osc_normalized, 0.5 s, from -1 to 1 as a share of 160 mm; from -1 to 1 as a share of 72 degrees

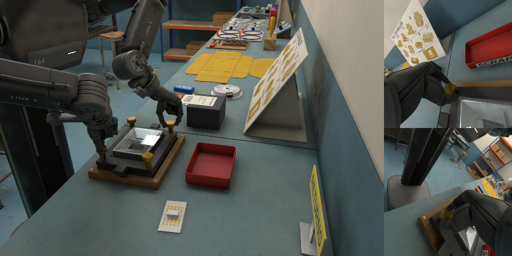R 423 -155 77, 1 0 -100, -62 78 0, 12, tips 11 23 104, 13 58 106, 6 37 53, -9 36 47, -18 35 42. L 501 43 77, 1 0 -100, -65 -76 0, 13, tips 12 -21 104, 12 -55 105, 6 -38 53, -9 -36 47, -18 -35 43. Base. Camera 929 -600 473, -43 77 -47, 87 49 -1

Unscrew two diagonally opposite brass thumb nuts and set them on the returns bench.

[0.002, -0.003, 0.001, -0.003, 0.001, -0.704, 0.51, 0.004, -0.042, 0.001, 0.003, 0.036, -0.003, 0.000, -0.003, 0.021, -0.002, -0.005, 0.018, -0.002, -0.006, 0.019, -0.006, -0.003, 0.003, -0.004, 0.005, -0.699, 0.48, 0.000, 0.027, 0.000, -0.002, -0.053, -0.004, 0.000, 0.007, 0.025, 0.002, -0.004, 0.007, -0.003, 0.003, 0.017, 0.000, 0.000, 0.000]
